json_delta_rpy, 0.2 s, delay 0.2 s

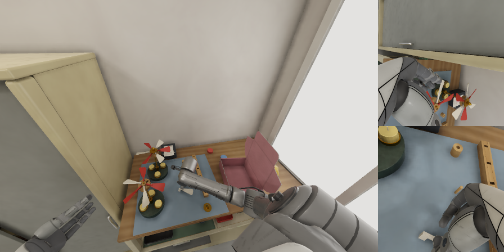R 536 -268 850, -19 41 -89, 63 -64 -43, 7, tips 17 34 122, 19 67 124, 7 47 80, -11 44 71. L 466 114 1212, 54 -84 -1, -45 -30 84, 104, tips 9 10 133, 25 -112 135, 6 -113 135, -11 -113 131. Base. Camera 128 -49 1626, 69 -45 -56, -55 -84 0

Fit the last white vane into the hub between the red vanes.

{"right": {"position": {"x": -1.8, "y": 6.0, "z": -14.1}, "rotation": {"roll": -1.4, "pitch": -0.2, "yaw": -0.5}}}
